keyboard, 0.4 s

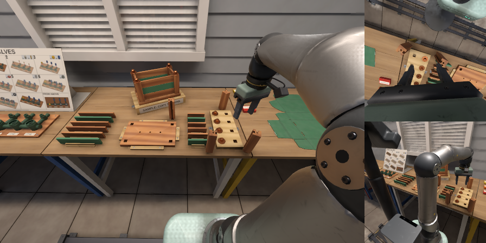R 235 342 389, 0 100 0, -92 0 -38, 58. Base. Camera 1446, 0 71 71, 100 0 0

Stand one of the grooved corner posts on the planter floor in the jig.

> d66 f47 w7 q26
